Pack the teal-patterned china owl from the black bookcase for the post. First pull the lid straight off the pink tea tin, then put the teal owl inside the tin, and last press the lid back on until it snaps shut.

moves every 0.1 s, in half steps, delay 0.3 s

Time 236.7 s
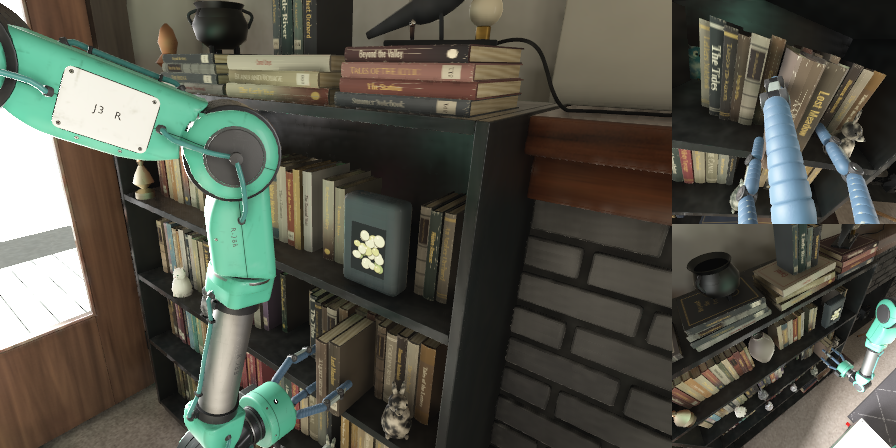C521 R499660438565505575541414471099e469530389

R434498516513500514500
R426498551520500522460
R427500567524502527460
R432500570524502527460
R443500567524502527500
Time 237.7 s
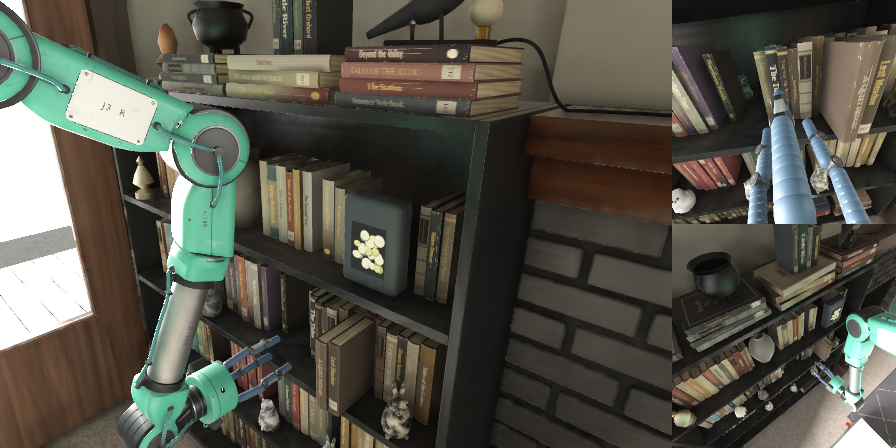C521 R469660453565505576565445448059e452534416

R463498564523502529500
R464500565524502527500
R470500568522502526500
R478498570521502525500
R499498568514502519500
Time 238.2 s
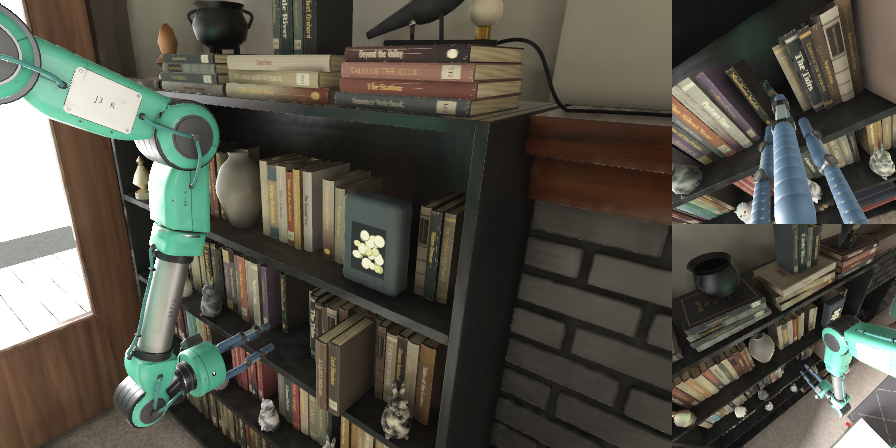C521 R458660471565505576575478437046e434533438

R520500563508500511500
R531498551504500505500
R528500536
R515500518
Re513496509
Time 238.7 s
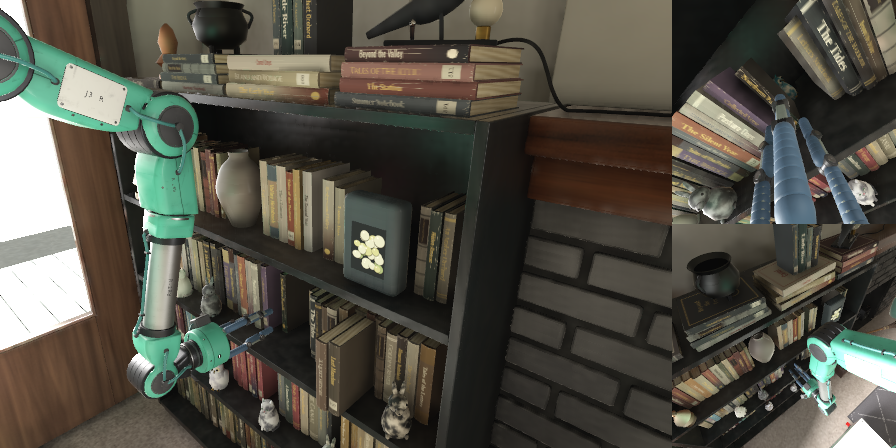C521 R457660487565505575576499435046e421530449

R500498500
hold
R501498503
R509500516
R519500531
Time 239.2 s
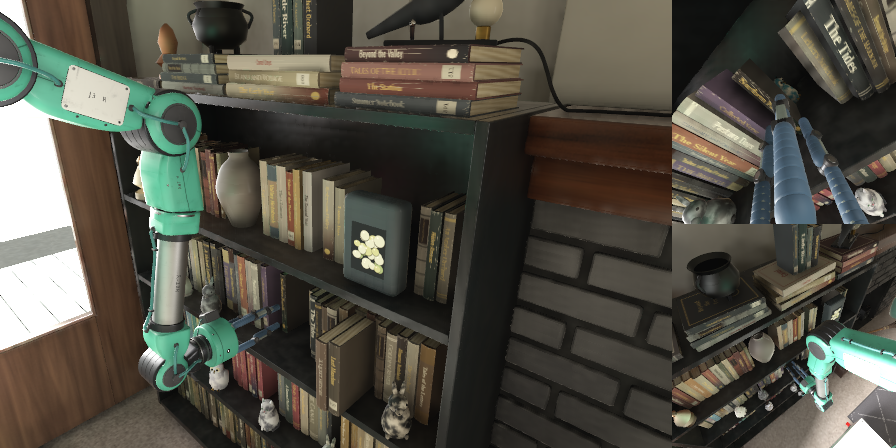C521 R461660492565505575576500435046e423529450

R523500533
R520498527
R520498522
R520498522
R520500522
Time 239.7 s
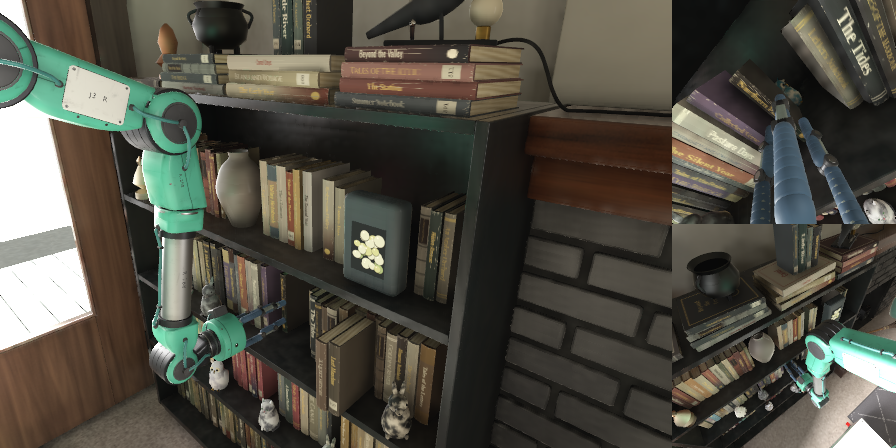C521 R465660498565505575576500435046e422529451

R520498522
R519496524
R518498521
R511500513
hold
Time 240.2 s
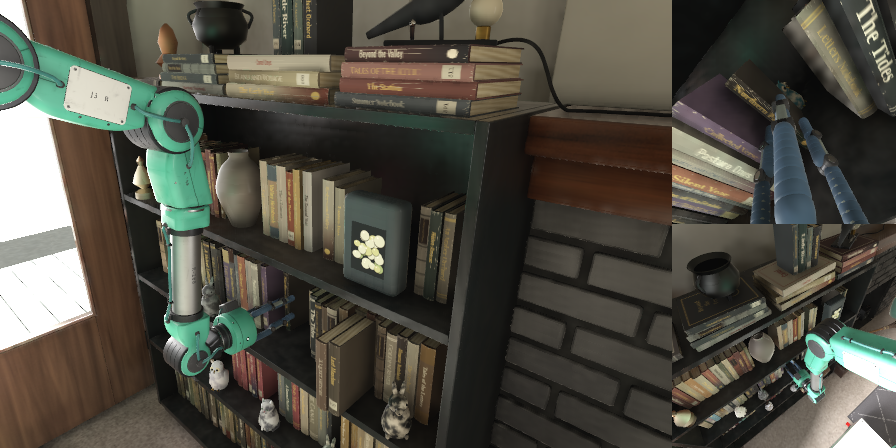C521 R470659504565505576576500435046e424528451

hold
R500498500500500500479
hold
R500500500
hold
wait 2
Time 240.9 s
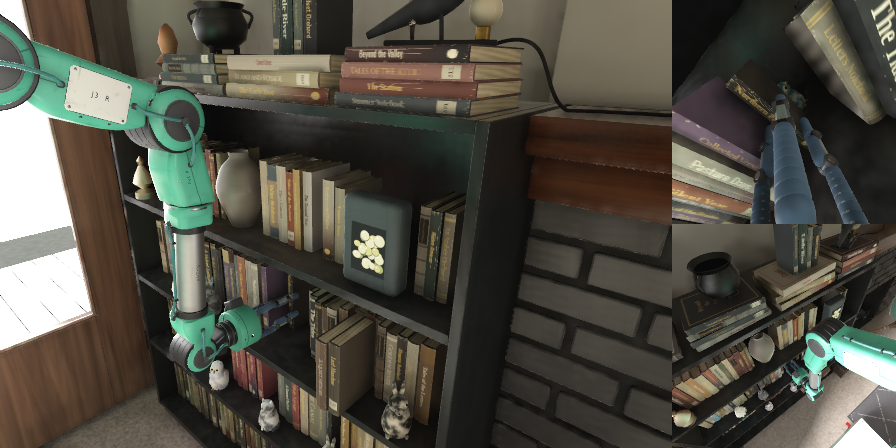C521 R472659507565505576576500435046e424528451

hold
hold
R500500500
hold
hold
hold
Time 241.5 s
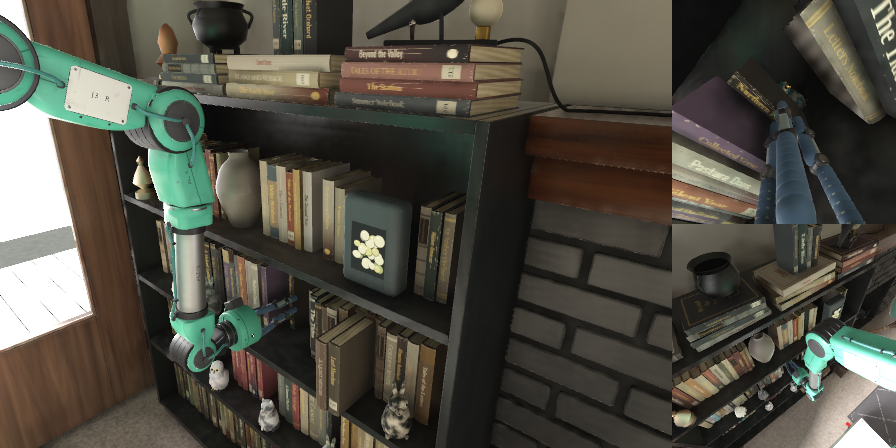C521 R472659507565505576576500435025e424528451

R497500494500498500533e508498502
R492500489500496500500e514500496
R496500491500494500500e518500487
R503498495500492500500e523500483
R505502496500490500500e527502480
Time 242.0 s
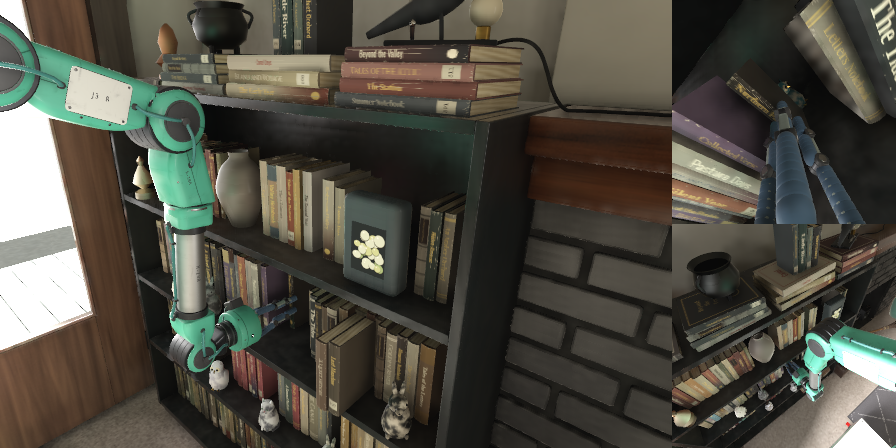C521 R472659506565505576576500435025e425528451

R504500497500490500500e524502481
Re513498489
R502498501
hold
hold
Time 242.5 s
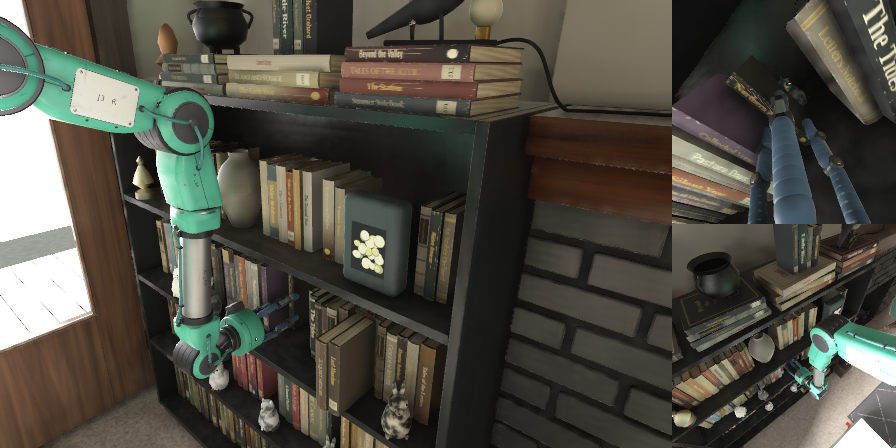C521 R472660505559505580581500441058e430528447

hold
R499500502
R499500506
R505498512
R514498517
R517498519
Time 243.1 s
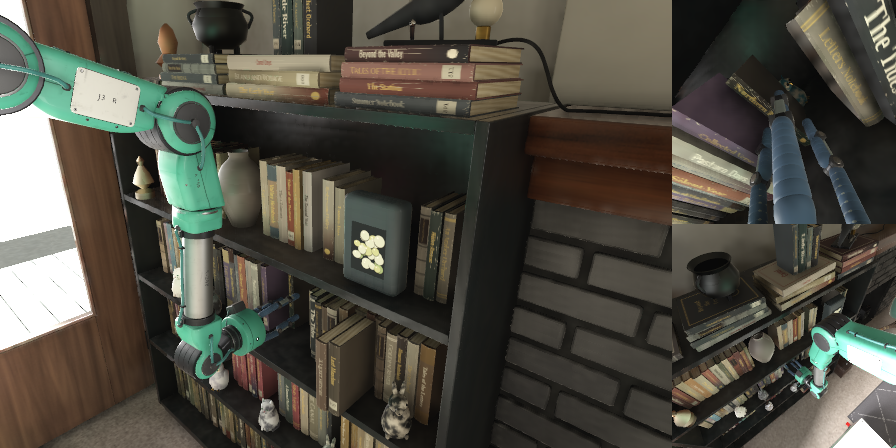C521 R472660505559505581581500441058e430528447

R515498518
R515498518
R515498518
R509500512
hold
